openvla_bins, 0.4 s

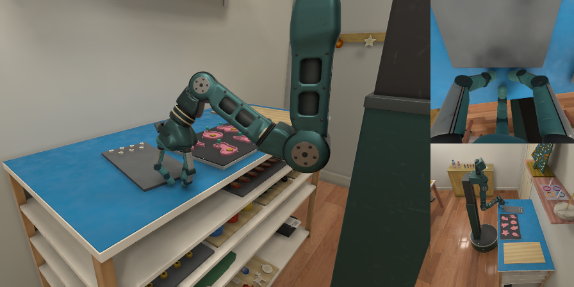R -92 92 674, 1 94 34, 98 -6 16, 25, tips 0 -21 153, 19 11 153, -18 10 153. Base. Camera 1115, -1 -94 -34

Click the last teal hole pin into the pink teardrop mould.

112 122 145 128 128 128 44 128 128 128 128 128 128 128 128 128 128 128 128
